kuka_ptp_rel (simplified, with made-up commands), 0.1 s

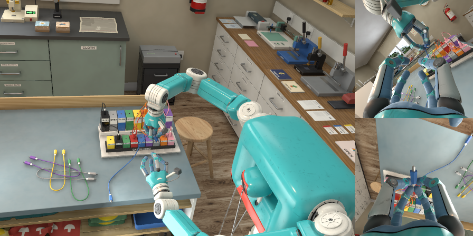R joints 59 78 -44 113 92 -107 78, 396 -385 228, -6 -12 -99, 86 -51 1, 9, tips 0 -14 122, 14 0 122, 0 8 120, -8 0 120. L joints 67 2 -80 63 -134 -30 -70, 426 -260 213, 8 -96 25, -100 -8 0, 29, tips 0 21 123, 22 0 123, 0 -22 123, -22 0 123. Torso joints 512. Base. Camera 688 744 1123, -26 -78 -56, -96 24 12

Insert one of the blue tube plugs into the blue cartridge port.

R: PTP_REL {A1 6.15, A2 -1.04, A3 -7.15, A4 -1.00, A5 -0.61, A6 1.52, A7 4.11}
R: GRIP(0.0)
L: PTP_REL {A1 0.48, A2 -1.24, A3 0.05, A4 -1.73, A5 -0.32, A6 -0.25, A7 0.66}
L: GRIP(29.5)
